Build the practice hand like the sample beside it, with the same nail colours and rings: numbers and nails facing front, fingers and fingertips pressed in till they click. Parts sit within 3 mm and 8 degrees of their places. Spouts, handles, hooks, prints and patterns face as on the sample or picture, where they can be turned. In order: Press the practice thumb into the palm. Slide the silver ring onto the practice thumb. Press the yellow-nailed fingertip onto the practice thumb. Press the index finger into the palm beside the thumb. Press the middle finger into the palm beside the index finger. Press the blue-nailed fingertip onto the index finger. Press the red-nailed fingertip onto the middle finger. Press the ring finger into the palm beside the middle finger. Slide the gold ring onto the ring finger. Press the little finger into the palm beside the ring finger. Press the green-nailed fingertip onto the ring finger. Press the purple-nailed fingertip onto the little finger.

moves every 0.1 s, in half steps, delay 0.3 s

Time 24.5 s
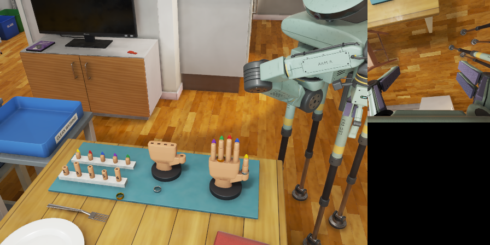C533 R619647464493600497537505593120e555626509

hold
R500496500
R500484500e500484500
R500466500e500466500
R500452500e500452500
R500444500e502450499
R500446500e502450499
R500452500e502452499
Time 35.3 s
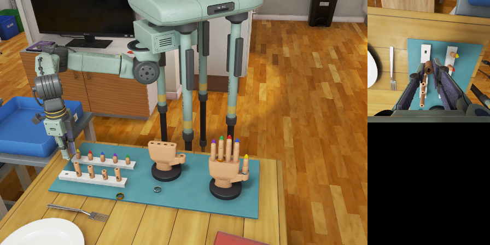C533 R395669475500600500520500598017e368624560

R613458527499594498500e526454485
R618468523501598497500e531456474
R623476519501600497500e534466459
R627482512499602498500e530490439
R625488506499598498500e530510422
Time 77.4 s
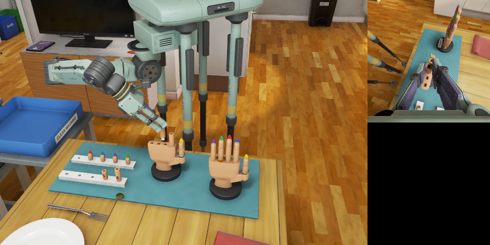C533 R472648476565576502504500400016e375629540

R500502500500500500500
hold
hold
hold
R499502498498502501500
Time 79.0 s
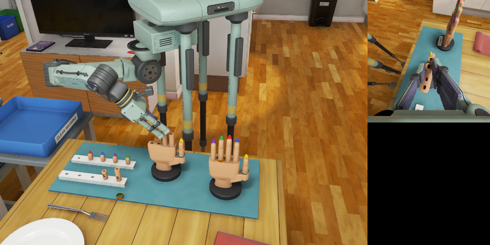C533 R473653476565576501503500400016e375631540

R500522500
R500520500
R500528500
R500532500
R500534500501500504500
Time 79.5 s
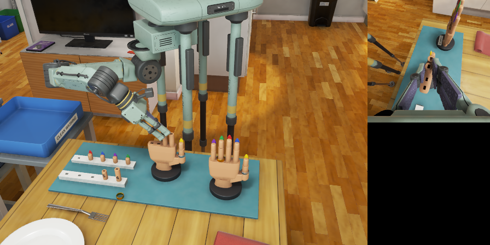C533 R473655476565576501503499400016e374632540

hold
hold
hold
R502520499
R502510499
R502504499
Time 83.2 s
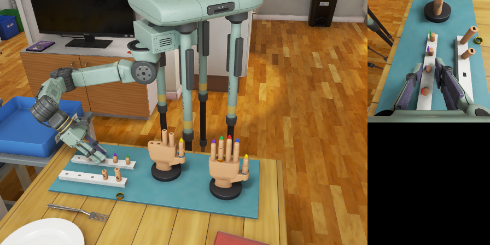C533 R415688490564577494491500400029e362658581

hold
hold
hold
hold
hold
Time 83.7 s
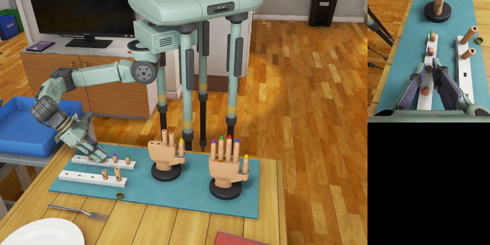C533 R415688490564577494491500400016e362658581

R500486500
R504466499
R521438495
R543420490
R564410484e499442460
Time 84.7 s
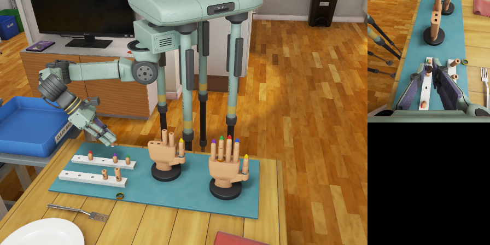C533 R429665486563577494491500400015e362645573

R606430476e531438430
R610436475e537434430
R610446475
R606460476
R590484480
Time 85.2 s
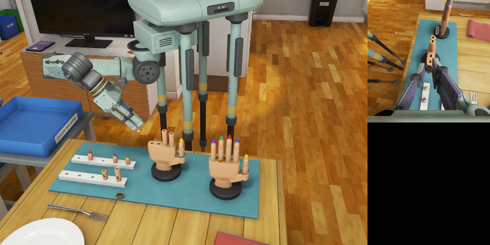C533 R455646480563577495491500400015e367631556

R567508486
R537524491
R516528497
R506522498
R502512499
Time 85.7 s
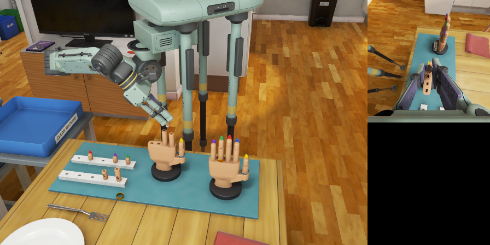C533 R478641475563577494491500400015e377620540

hold
R500502500
hold
hold
hold
R501504502498500501500
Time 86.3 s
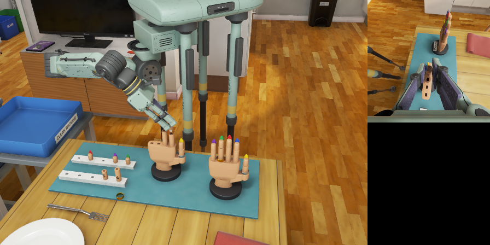C533 R479645475564577494491500400015e377622539

R503508501494500500500
R503516501
R501522502
R500516500
hold
hold
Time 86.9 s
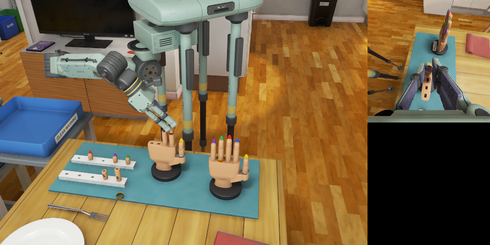C533 R480646475564577492491497400015e377623540

R500512500e499498503
R500518500e499500503
R500524500
R500522500
hold
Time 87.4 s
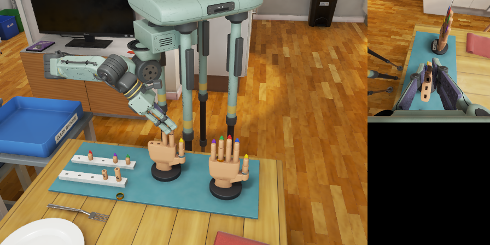C533 R480649475564576492491497400015e376624540

hold
hold
R500512500
R500500500501500504510
R502498499
hold
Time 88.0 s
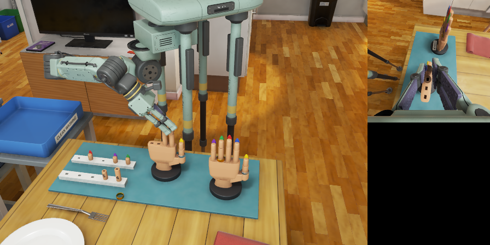C533 R480649475565576491491496401015e376624541

R501498502
hold
hold
hold
R494486500
R484474501500500500503
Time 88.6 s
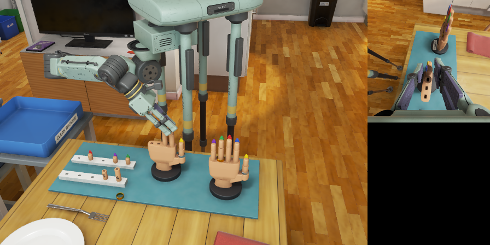C533 R480649475564577492491497400025e376623540

R460470505
R434476510502502499500
R403496519e463524564
R384516525502504499500e456536581
R378532527502504499500e457548584
R378540527502504499500e463550584
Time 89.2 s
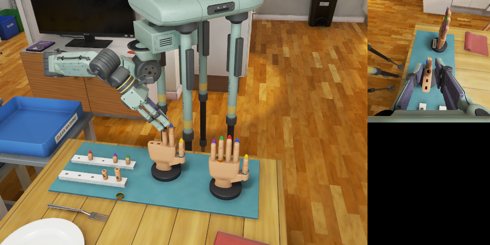C533 R472644476563577491490497401028e374623545

R378548527502504499500
R379552529502506499500
R383556528502506499500
R386560526503504501500
R386566524503504501500e494546561
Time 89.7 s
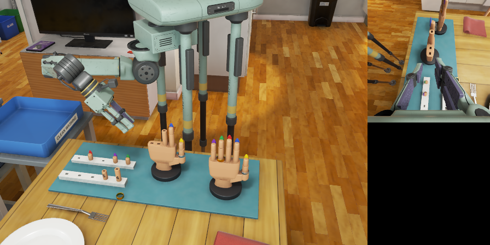C533 R442651483564576490486498401028e364635566

R392568524503504501500e498538556
R400576524501504502500e500540551
R416578520501504502500
R449574511
R482566504502502499500
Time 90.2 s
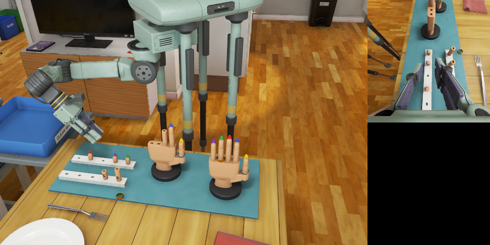C533 R412667490565575488482500402028e362648583

R506552498
R512540498
R510522499
R506510498
R502502499
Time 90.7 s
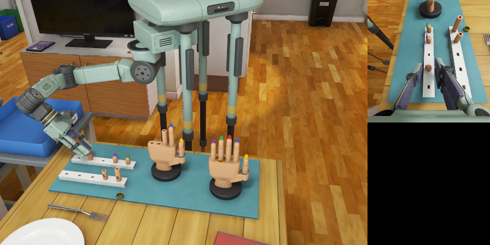C533 R401684493565575487479500402028e362659589

hold
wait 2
R502502499500500500471
R502504499
R502504499
hold
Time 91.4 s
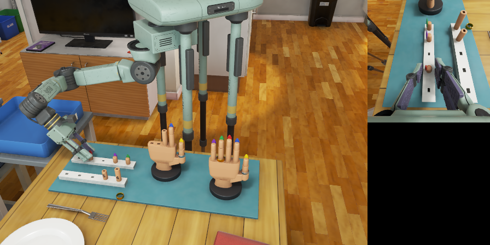C533 R403687493564575487479500402028e363660590

hold
hold
hold
R500486500
R504466499e496472495
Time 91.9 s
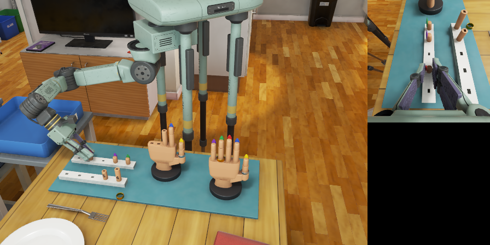C533 R403688493564575487479500402016e363661589

R521438495
R543418490
R564406484
R580406481500500500500
R592410479
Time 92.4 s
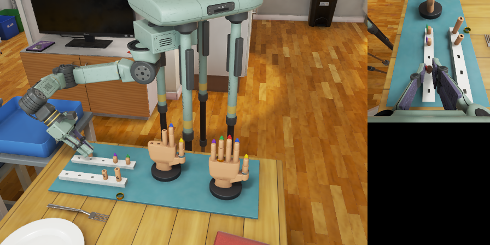C533 R404681493564575487479500402015e362656589

R597416480e504442450
R598420477e509434446
R602424476
R606428476
R608434476
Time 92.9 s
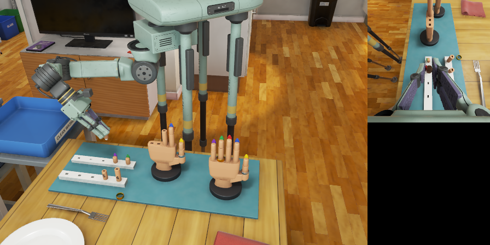C533 R425658488563576487479500402015e362642577

R612440474
R604456475
R586482481
R564506484e518480466
R539524491
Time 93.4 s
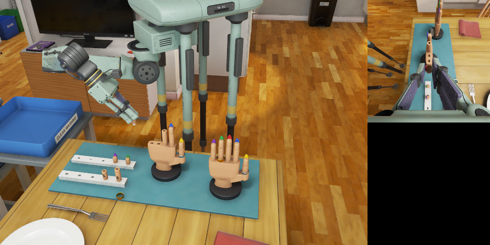C533 R452640481563576487479501402015e367626560

R520528495
R504522499
R499512498
R500504500
R500502500
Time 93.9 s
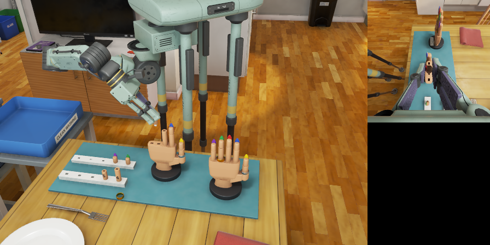C533 R467641478564576487479500402015e372621551

hold
hold
R500500500
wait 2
R512500498
R522500497497500499500
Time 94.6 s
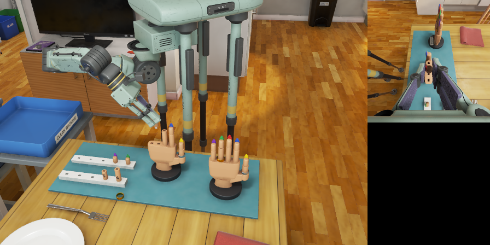C533 R467643478564576487479500402015e371622551

R530502494
R528502495
R520504497
R510506499
R502512499
R500518500
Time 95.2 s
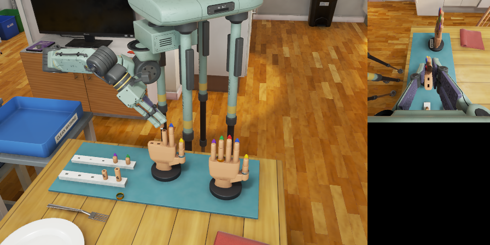C533 R473643477564575486479499402015e373621548

R500516500
hold
hold
hold
R500512500
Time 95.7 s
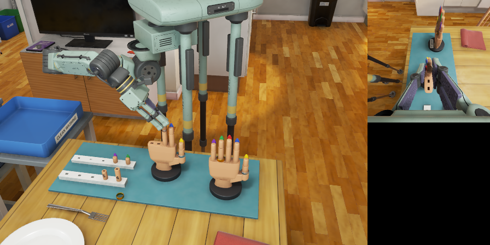C533 R474645477565575486479499402015e373622548

R500520500
R500524500
R499524498
hold
hold
R502524499
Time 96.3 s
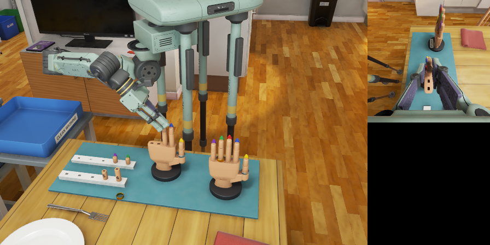C533 R474647477565575485479499402015e372623548

hold
hold
R501512497
R501502497503498503511
R502498499
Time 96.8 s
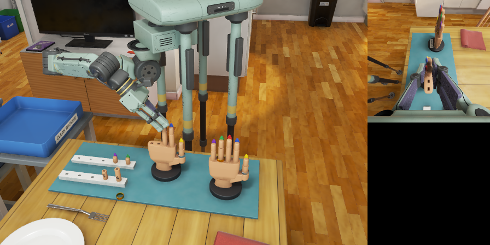C533 R474647477566574485479499402015e372624548

R500498500501500502500
hold
R500500500
hold
hold
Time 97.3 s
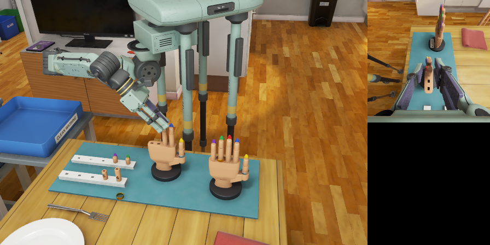C533 R474647477565575486480500402026e373623547

hold
R492486503498500501500e501488508
R484474503492496503503
R467474509468480511500
R455488516445460523500
R443506518429446539500
R441518514426442551500e481518543
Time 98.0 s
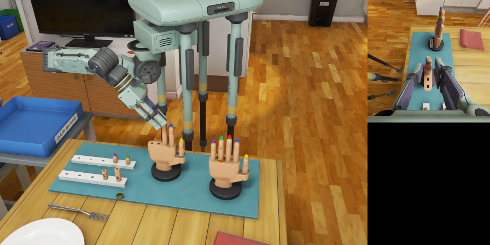C533 R472643477564576484482495402028e373621549

R446528504437440562500e493494528
R449532494445438574500e504474511
R457534485461436583500e520450485
R463534479474438589500
R468534475489436592500e546450429
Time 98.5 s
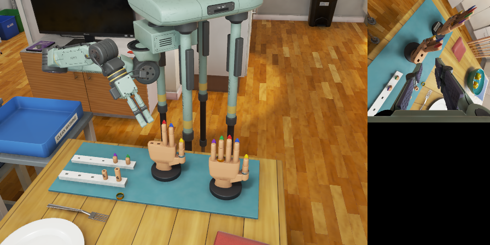C533 R458647480542583464541447426029e368625558

R471534472504436592500e555472403
R477534470520438588500e567476393
R481532469532436586500
R483532468546436577500
R483532468558434571500
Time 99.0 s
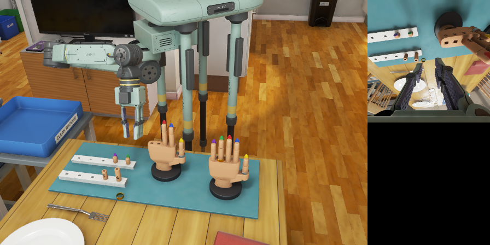C533 R449655474493593464597497475029e376615546

R485536467568434557500e589486421
R485540467577434546500e584496429
R483546470584434530500e567518437
R483552474586434515500e550540443
R479562482581438502500e530546458
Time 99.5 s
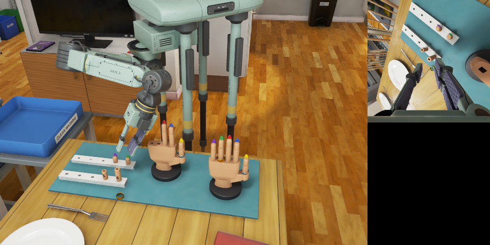C533 R444664466451586491576548544029e397608523

R476566491570448493500e514538474
R477556501542468492500e505516490
R483540506516488497500e501494502
R491522503e500488506
R496510501
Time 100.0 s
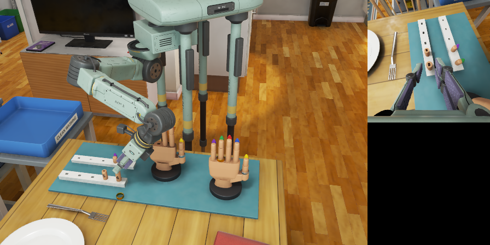C533 R439679461442579519535503594029e409616511

hold
hold
R500500500
hold
R500502500499500498470
R501502502
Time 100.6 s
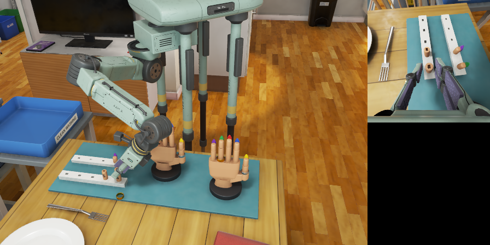C533 R437683462442579520533500594029e409615511

R501504502
R501504502
hold
hold
R500486500
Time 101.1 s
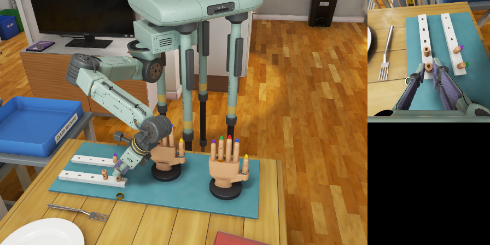C533 R437683462443580520533500594016e408615511

R500468500496504501500
R503452503468524507500
R508446506438548511500e493444534
R513448508421564504500e484438546
R517454511417568492500e464468544
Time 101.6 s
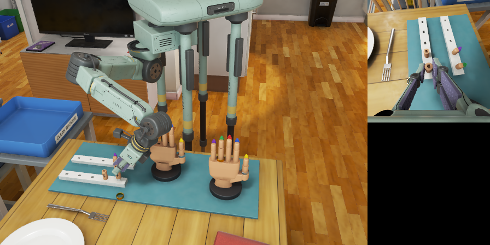C533 R437679462443580519535503593016e408614512

R521460512419570479500e443496545
R521464512423570467500e432522542
R524466513429572454500
R524470513439568445500
R524472513448568433500
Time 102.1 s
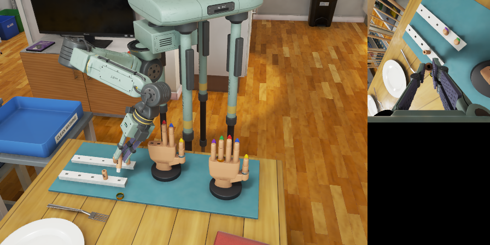C533 R441667464451587492578548539016e401605522

R524474515458568426500
R526474514470568419500e429558564
R529472516483568415500e436568560
R529472516497568412500e448572552
R529476517509568415500e458572544
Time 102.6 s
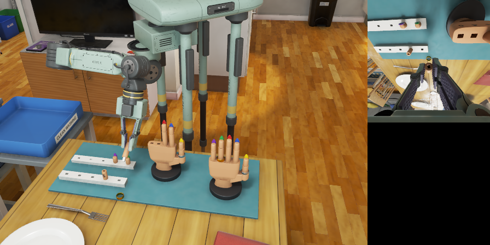C533 R447659468488594467595500467016e382613537

R532474519524570416500e471562531
R535474522537570422500e480548522
R538474523550568430500e490520514
R540478524557568438500e496492514
R541486522562564451500e503478503
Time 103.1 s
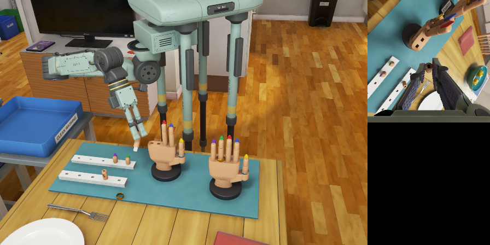C533 R455652473535586464537452421016e370629550

R543496519563558462500e508476493
R533512510543536477500
R522520501520516491500
R513518500
R506510500
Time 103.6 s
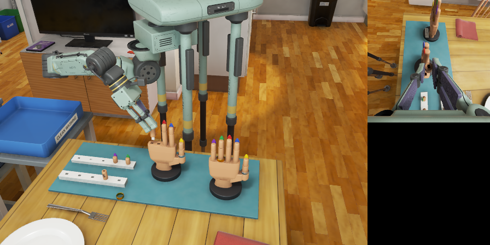C533 R465648478557580479471496404016e369628552

R502504499
hold
hold
hold
hold
R500504500500502500500
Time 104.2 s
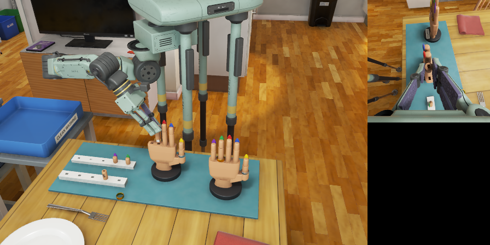C533 R468652478558580481468500405016e370628550

R502510499
R502516499
R502520499
R500514500
hold
hold
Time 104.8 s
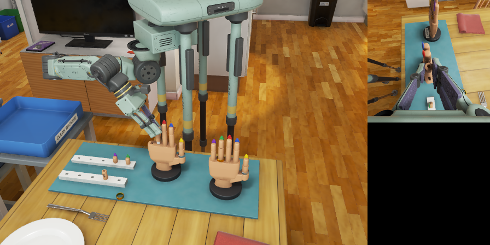C533 R468654478557580480467500406016e370629550

R500508500
R500518500
R500522500
R500522500
R500528500
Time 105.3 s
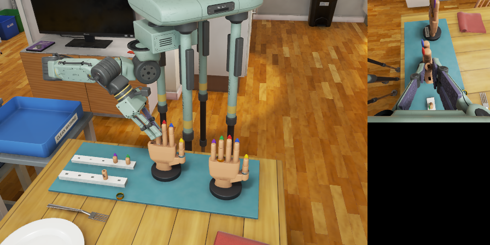C533 R468656478557580480467500406016e370630550

R499534498
hold
R501534497
hold
hold
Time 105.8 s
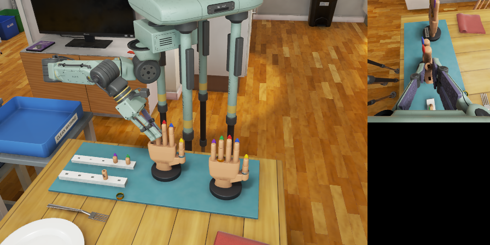C533 R468657478559578479467500406016e369632551

R501522497
R501510497
R500504500
R500500500501500504510
hold
hold
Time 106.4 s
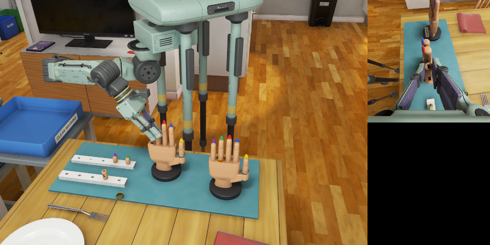C533 R468657478558579480467500406015e369632551

hold
hold
hold
R494488502
R488474502
